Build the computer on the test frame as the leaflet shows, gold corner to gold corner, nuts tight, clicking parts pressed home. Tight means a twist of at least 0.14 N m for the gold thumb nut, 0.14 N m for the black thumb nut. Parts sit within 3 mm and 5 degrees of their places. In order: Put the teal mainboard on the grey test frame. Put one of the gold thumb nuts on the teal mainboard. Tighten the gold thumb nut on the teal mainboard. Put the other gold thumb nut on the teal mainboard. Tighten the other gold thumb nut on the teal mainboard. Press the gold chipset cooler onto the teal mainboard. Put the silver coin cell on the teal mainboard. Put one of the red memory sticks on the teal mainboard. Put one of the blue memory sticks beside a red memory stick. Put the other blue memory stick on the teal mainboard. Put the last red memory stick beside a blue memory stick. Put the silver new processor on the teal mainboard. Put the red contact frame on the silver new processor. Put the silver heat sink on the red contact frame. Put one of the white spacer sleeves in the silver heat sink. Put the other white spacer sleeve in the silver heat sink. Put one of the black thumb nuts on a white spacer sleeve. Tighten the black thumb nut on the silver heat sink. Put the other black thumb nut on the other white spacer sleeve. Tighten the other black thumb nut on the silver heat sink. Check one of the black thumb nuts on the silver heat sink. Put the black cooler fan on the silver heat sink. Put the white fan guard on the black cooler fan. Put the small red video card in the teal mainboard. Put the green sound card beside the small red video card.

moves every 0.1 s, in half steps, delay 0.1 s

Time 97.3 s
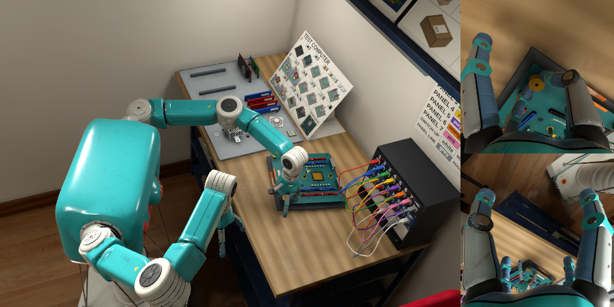C547 R507768424500600500482500598126t500427623i572500623m500572623r428500623e476722359 L567817493499600501402499519015t500513622i575500622m500485623r424500622e514758540

L496498501500530500500t500503500m500498499
Lt500504500m500498499
Li509500495m500496500r497500498
Lt500503501i513500493r489500493
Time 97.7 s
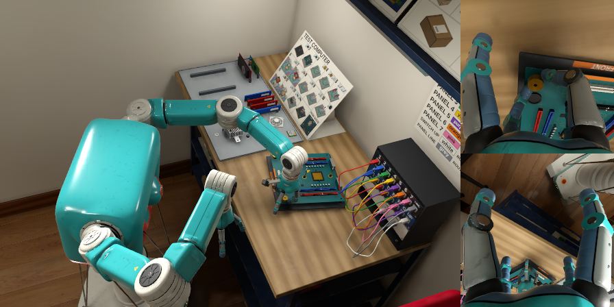C547 R507768424500600500482500598126t500427623i572500623m500572623r428500623e476722359 L567817493499600501414499552022t500517622i575500622m500481623r423500621e514758541

Lt500502501i514500492r487500492
L500496500500482500500i511500492m500499500r487500491
L500496500500436500500t500501500r490500493
L499496501500398500500i503500497
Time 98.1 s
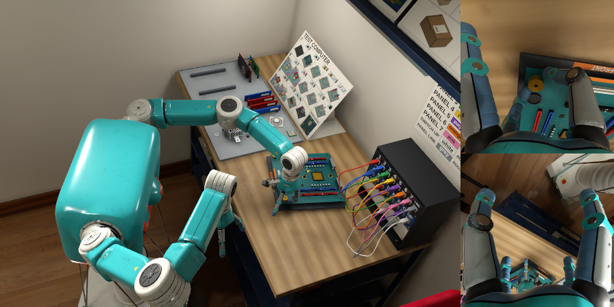C547 R506768424500600500482500598126t500427623i572500623m500572623r428500623e476722359 L567817493499600501412499547028t500520623i591500613m500479623r410500614e514758540

L499498501501386499500i503500498r496500497
L499498501501384499500
L499496499501384499500
L499494499501384499500i504500496
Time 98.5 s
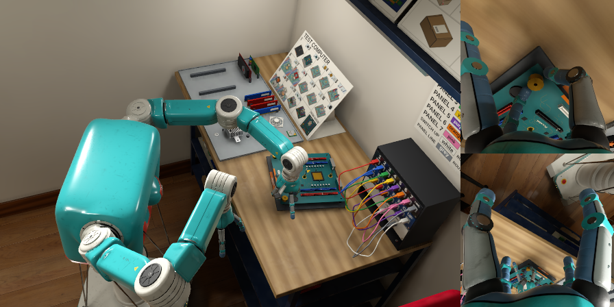C547 R506768424500600500482500598126t500427623i572500623m500572623r428500623e476722359 L567817493499600501406499467029t500521623i592500612m500479623r404500609e514757540

L497496500500384497500e500488500
L497498500499384499500
L499496501500384500500
L500496500501384499500
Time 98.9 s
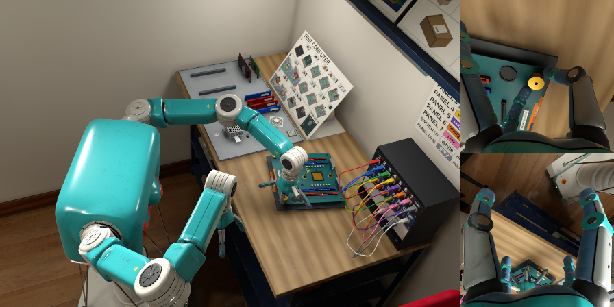C547 R506768424500600500482500598126t500427623i572500623m500572623r428500623e476722359 L567817493499600501466501406029t500521623i595500609m500479623r404500609e513755540

L499496499501384499500
L497496500500382500500
Re501500499 L499498501500382500500e497486494
L500498500501384499500
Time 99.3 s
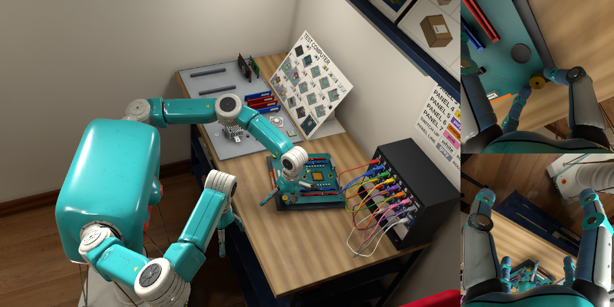C547 R506768424500600500482500598126t500427623i572500623m500572623r428500623e476722359 L567817493499600501552502414029t500521623i596500608m500479623r404500609e513754539

L499496499501384499500
L497498500501384499500
L497496500501384499500
L497496500500384500500
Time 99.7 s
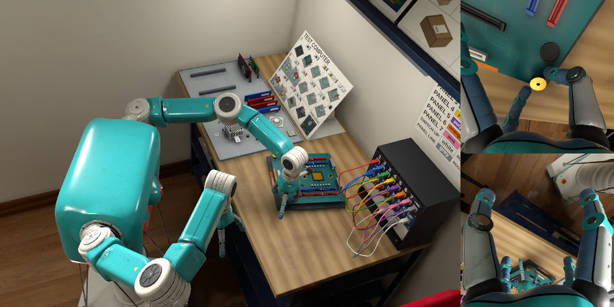C547 R506768424500600500482500598126t500427623i572500623m500572623r428500623e476722358 L567817493499600501599501486029t500521623i596500608m500479623r404500609e513751538

L499496499499384499500
L500496500501384499500
L499496501501384499500
L497496500500384500500
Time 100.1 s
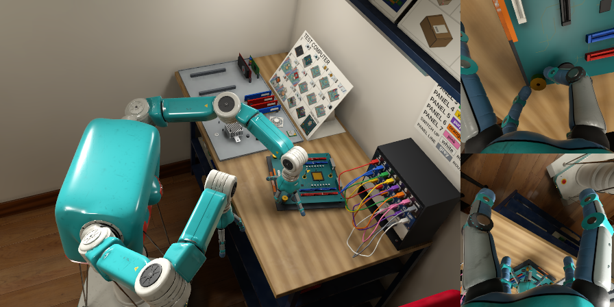C547 R506768424500600500482500598126t500427623i572500623m500572623r428500623e476722358 L567817493499600501573500568029t500521623i596500608m500479623r404500609e512749537

L497496500500384500500
L499498499500384500500t500496500m500505500
L499498499501386499500e494484486
L499496501501402499500t500496500m500506500
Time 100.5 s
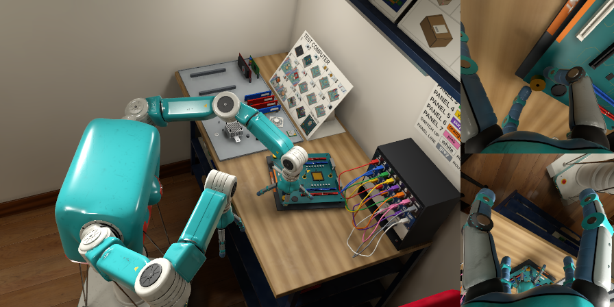C547 R506768424500600500482500598126t500427623i572500623m500572623r428500623e476722359 L567817493499600501493499600027t500520623i596500608m500479623r404500609e512747535

L499496501500448500500t500496500m500506499
Lt500496500m500506499
L499498501500498500500t500499500m500502499
Lt500495497i499500501m500510495r501500501
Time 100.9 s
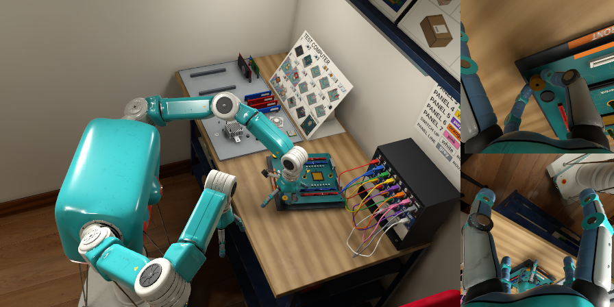C547 R506768424500600500482500598126t500427623i572500623m500572623r428500623e476722358 L567817493499600501451499587018t500515623i596500608m500484624r404500609e511745534

Lt500488493i497500503m500520489r503500503
L499498501500520500500t500483490i495500504m500526483r506500505
L499496501500564500500i495500504r507500505
L499496501500600500500i495500504m500525484r506500504
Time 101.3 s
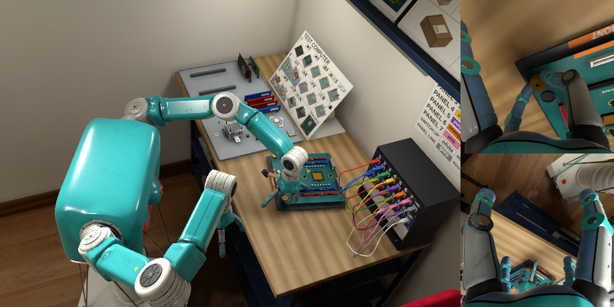C547 R507768424500600500482500598126t500427623i572500623m500572623r428500623e476722358 L567817493499600501456499590015t500514622i594500611m500486623r406500611e511745534

L499496501500614500500i495500504r505500504
L497496500500616500500i494500504r506500504
L497496500499616501500
L497496500499616501500i494500504r504500503
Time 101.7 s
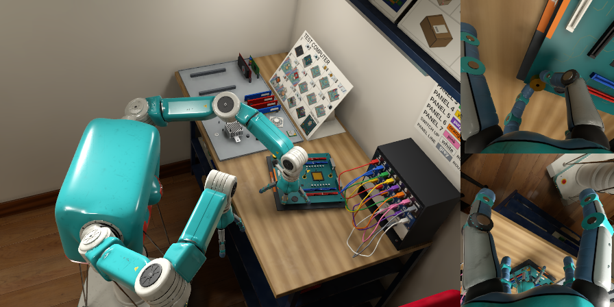C547 R507768424500600500482500598126t500427623i572500623m500572623r428500623e476722358 L567817493499600501535499594014t500514622i587500615m500486623r413500616e512748536

L497496500500616500500i494500503r504500502
L497496500500616500500i494500503
L496496499499618501500i494500503r501500500
L496496499499616501500i495500502m500524485r502500501
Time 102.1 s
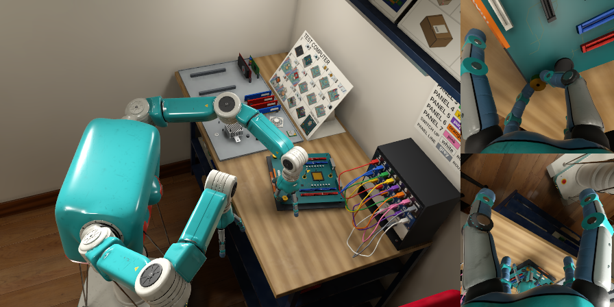C547 R507768424500600500482500598126t500427623i572500623m500572623r428500623e476722358 L567817493499600501595500532014t500514622i580500619m500486623r420500620e512750537

L496496499500616500500r503500502
L496496499500616500500
L496496499499616501500
L494496500499616501500t500483490r500500499
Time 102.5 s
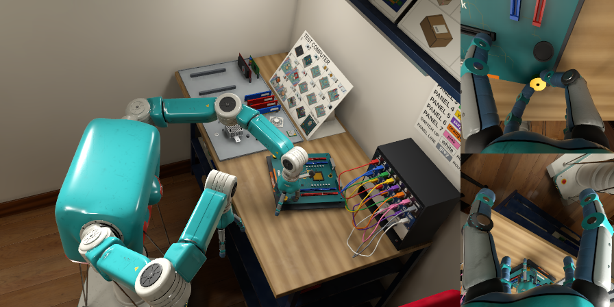C547 R507768424500600500482500598126t500427623i572500623m500572623r428500623e476722358 L567817493499600502585501447014t500515623i575500621m500487623r422500621e513753538

L494498500499616501500
L494498500500618500500r500500499
L494496500500618500500r502500501
L494496500500616503500e499500499
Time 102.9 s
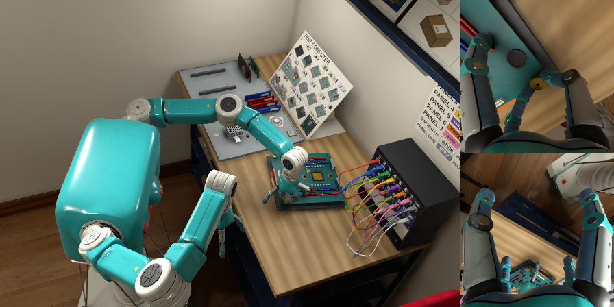C547 R507768424500600500482500598126t500427623i572500623m500572623r428500623e476722358 L568817493500600501512501401014t500514623i575500621m500487623r423500621e513755540

L494498500500616503500
L494498500500616500500
L496498501500616500500
L496498501500618503500
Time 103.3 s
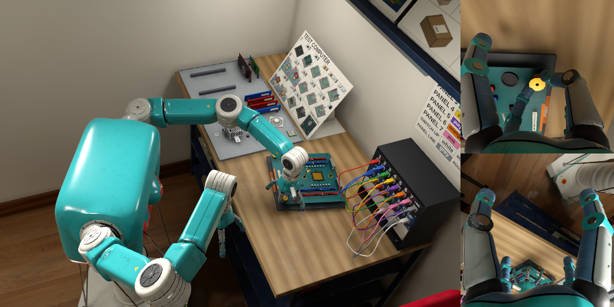C547 R507768424500600500482500598126t500427623i572500623m500572623r428500623e476722358 L568817493500600501431500428014t500514622i575500621m500486623r425500622e513756540

L496496501500618503500
L494498503500616500500t500490495m500515492
L494498503500616500500t500498499m500503499
L497498503499598501500t500502500m500499500
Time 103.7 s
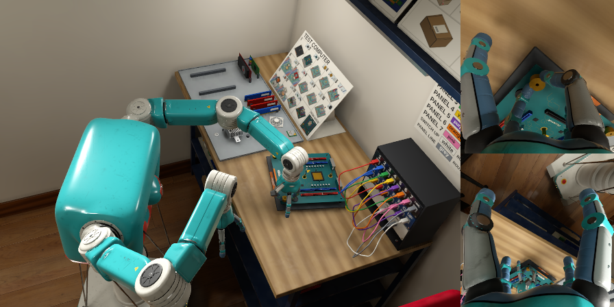C547 R507768424500600500482500598126t500427623i572500623m500572623r428500623e476722358 L567817493500600501400499509015t500514622i575500621m500485623r424500622e514757540

L497498503499552501500t500503500m500499499
L497498500500516500500t500504500m500498499
Lt500504500m500498499
Li503500499m500497499r498500499
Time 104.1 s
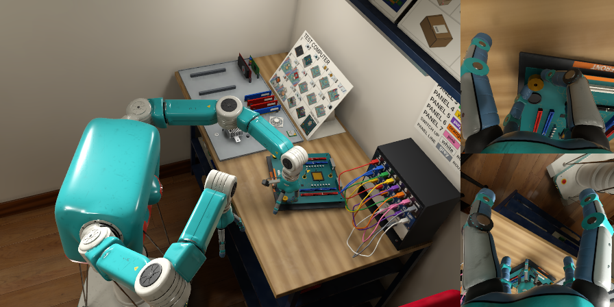C547 R506768424500600500482500598126t500427623i572500623m500572623r428500623e476722358 L567817493499600501414499552021t500517622i575500621m500482623r424500622e514758541

L500498500500480500500r498500499
L500498500500436500500i502500499r498500499
L497496500500400500500
L497496500500386500500i505500497r494500497
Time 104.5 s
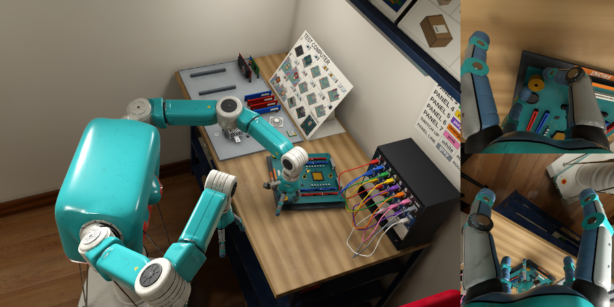C547 R507768424500600500482500598126t500427623i572500623m500572623r428500623e476722358 L567817493499600501405499532027t500519622i578500620m500479622r422500621e514758540

L499496501501384499500t500501501i512500493m500500501r489500494
L499498501501384499500i513500492r488500492
L497496500501384499500r491500493e497488500
L499496499500384500500t500501500i506500495r493500494
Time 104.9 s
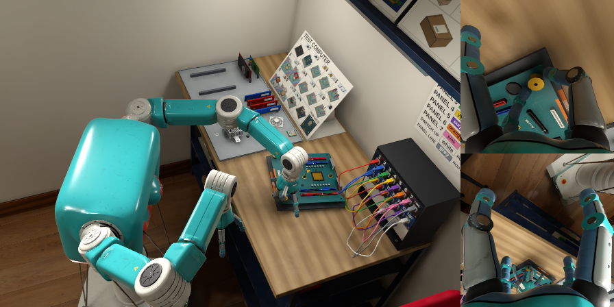C547 R506768424500600500482500598126t500427623i572500623m500572623r428500623e476722358 L567817493499600501415500447028t500520623i587500615m500479623r411500615e513757540

L499496499499384499500i505500496r492500494
L499496501501384499500
L499496501501384499500i502500499r497500497
L499498499501384499500i502500499r498500498
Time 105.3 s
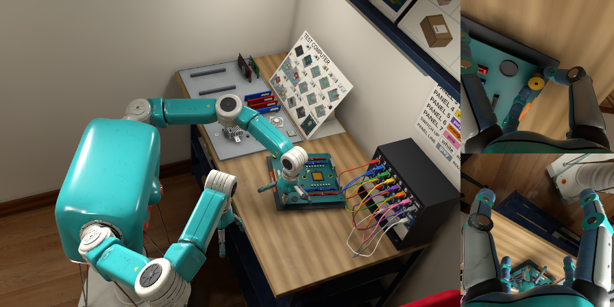C547 R506768424500600500482500598126t500427623i572500623m500572623r428500623e476722358 L567817493499600501487501401029t500521623i594500610m500479623r405500610e513755540

L499496499501384499500
L497496500500384500500e500488494
L497496500499384499500
L499496501501384499500
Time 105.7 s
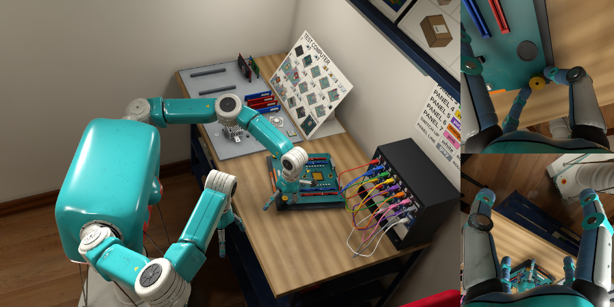C547 R507768424500600500482500598126t500427623i572500623m500572623r428500623e476722358 L567817493499600501569502428029t500521623i596500608m500479623r404500608e513753539

L499498501501382499500
L499498499500382500500
L499496499500384500500
L500496500501386499500
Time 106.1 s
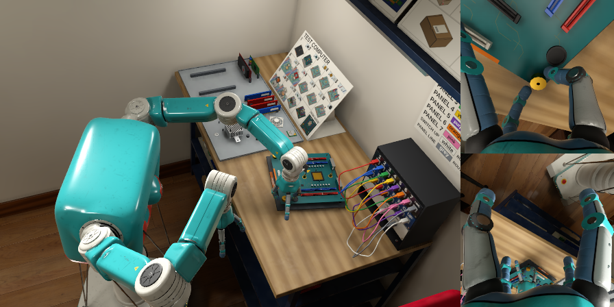C547 R507768424500600500482500598126t500427623i572500623m500572623r428500623e476721358 L567817493499600501600501509029t500521623i596500609m500479623r404500608e513751538

L499496501501384499500e496482490
L497496500500384500500
L499496499500384500500
L499496499500384500500
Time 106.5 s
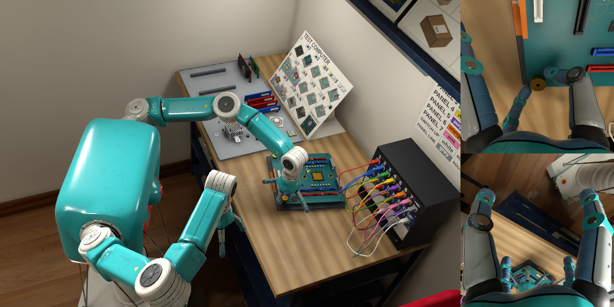C547 R506769424500600500482500598126t500427623i572500623m500572623r428500623e476722358 L567817493499600501556500583029t500521623i596500609m500479623r404500608e512748536

L497498500501384499500t500495500m500506500
L497498500501384499500
L497496500500402500500t500495500m500506500
L500496500500448500500t500495500m500506499
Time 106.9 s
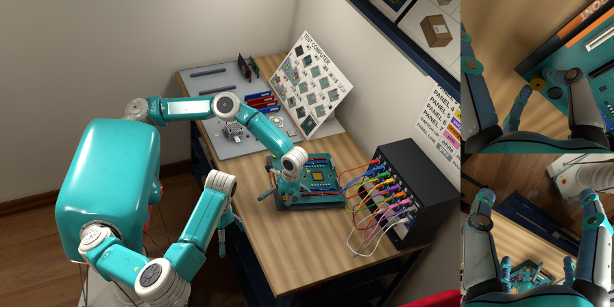C547 R506768424500600500482500598126t500427623i572500623m500572623r428500623e476722358 L567817493499600501472499596022t500518623i596500609m500482624r404500608e511746534

Lt500495500m500501499
L497498500500498500500t500497498m500506497
Lt500491494i498500502m500516492r503500503
Lt500485490i495500504m500525485r505500504
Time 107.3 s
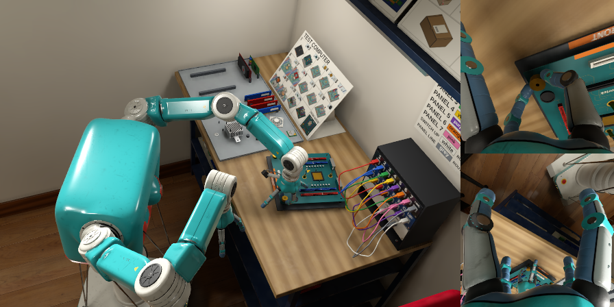C547 R506768424500600500482500598126t500427623i572500623m500572623r428500623e476722358 L567817493499600501450498587017t500515624i596500609m500484624r404500608e511746534

L499496501500520500500t500479486i493500505m500532477r505500504
L499496501500564500500t500477484i495500504m500534473r505500504
L499496501500600500500t500477484i495500504m500534473r505500504
L499496501500614500500i494500504r505500504
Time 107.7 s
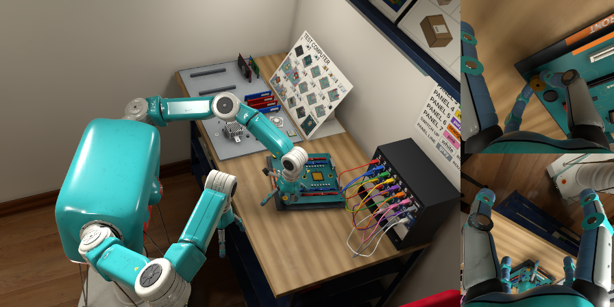C547 R507768424500600500482500598126t500427623i572500623m500572623r428500623e476722358 L567817493499600501470499596014t500514622i590500614m500486623r409500613e511746534

L497496500499616501500r506500504
L497494500499616501500i495500503r506500504
L497496500500616500500i494500503r506500503
L499496499500618500500i494500503r505500503
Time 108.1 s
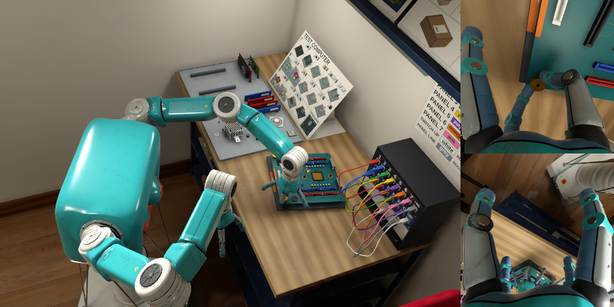C547 R507768424500600500482500598126t500427623i572500623m500572623r428500623e476722358 L567817493498600501554500584014t500514622i584500618m500486623r415500617e512749536

L499494499500618500500
L496496499499616501500i495500502r504500502
L496496499499616501500
L496496499499616501500
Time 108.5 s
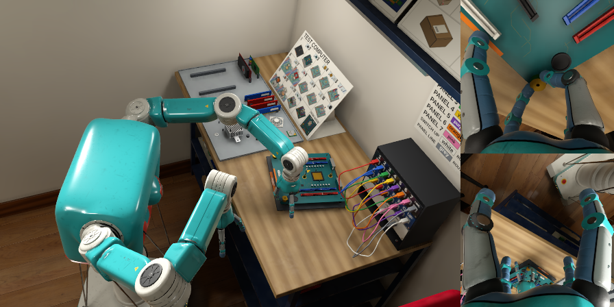C547 R507768424500600500482500598126t500427623i572500623m500572623r428500623e476722358 L567817493499600501599501511014t500514622i578500621m500487623r420500620e513752538

L496496499500616500500r502500501
L496496499500618500500
L494496500499618501500
L494496500499616501500
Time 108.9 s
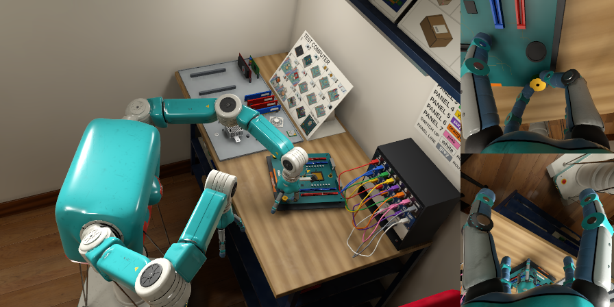C547 R507768424500600500482500598126t500427623i572500623m500572623r428500623e476722358 L568817493500600502571502429014t500514622i576500621m500487623r423500622e513754538

L494496500499616501500e501500501
L494496500499618501500
L493496501499618501500
L493496501501616501500
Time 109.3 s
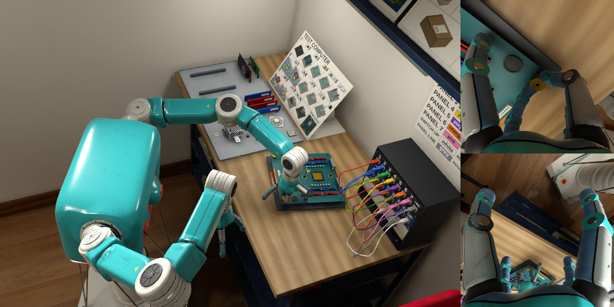C547 R507768424500600500482500598126t500427623i572500623m500572623r428500623e476722358 L568817493500600501490501401014t500514622i576500621m500486623r424500622e513755539

L493496501501616501500
L493496501499616501500
L494496503499616501500
L494496503501618501500
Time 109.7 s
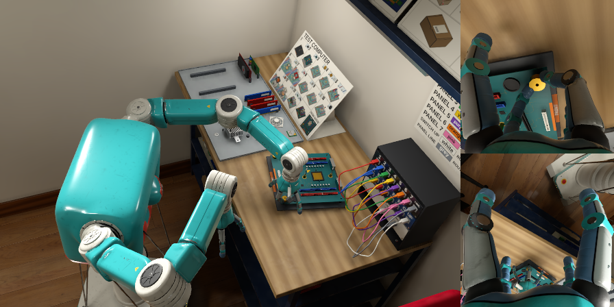C547 R507768424500600500482500598126t500427623i572500623m500572623r428500623e476722358 L568817493500600500417500445014t500513622i575500622m500486623r424500622e513756540

L496496501501616501500
L496496501499616501500
L494496500499600501500
L494496500500554500500
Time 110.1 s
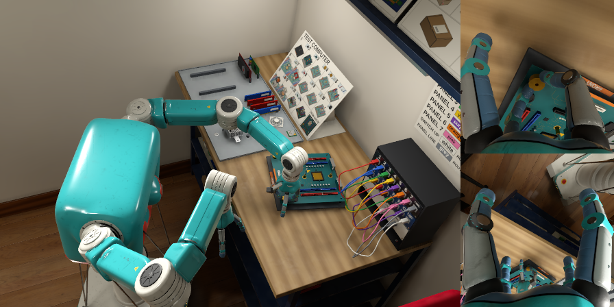C547 R507768424500600500482500598126t500427623i572500623m500572623r428500623e476722358 L567817493499600501405499530014t500513622i575500622m500486623r423500622e514758540

L494496500500518500500
hold
hold
Lt500486492m500524486
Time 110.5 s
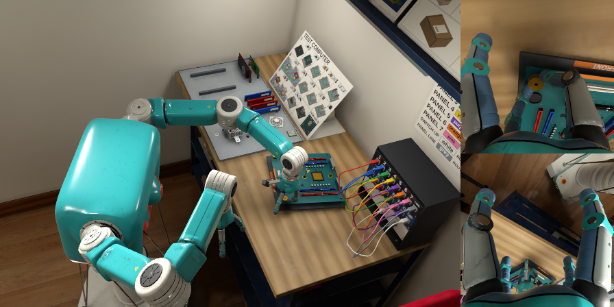C547 R507768424500600500482500598126t500427623i572500623m500572623r428500623e476722358 L567817493500600501414499551015t500513622i575500622m500485623r423500621e514758541

Lt500497499m500505498r501500500
Lt500501500m500499500r499500500
L496498499t500503500m500498500r499500500
Lt500504500m500498499
Lt500504500m500498499
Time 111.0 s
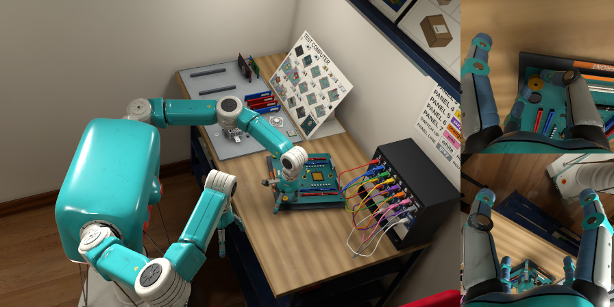C547 R506768424500600500482500598126t500427623i572500623m500572623r428500623e476722358 L567817493499600501415499552020t500515622i575500622m500482624r422500621e514758541

Lt500501500i501500499m500498499r499500499
hold
hold
Li501500500
Lr501500500
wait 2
L497474500t500506500i507500496m500495500r494500497
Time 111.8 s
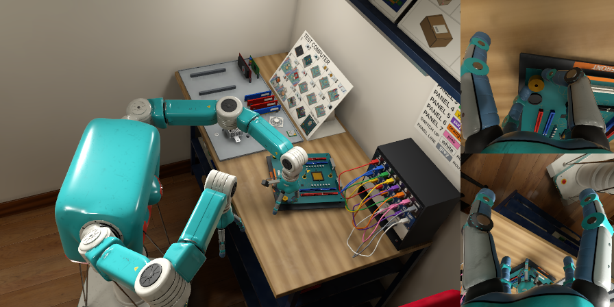C547 R506768424500600500482500598126t500427623i572500623m500572623r428500623e476722358 L567817493499600501415499552025t500517622i577500621m500479623r421500620e514758541

L497450503500498500500t500507501i513500493r488500493
L492436514500490500500t500506501i514500492r487500492
L483438531500480500500t500503501i510500493r490500493
L469460562500462500500t500502500i507500494r493500494
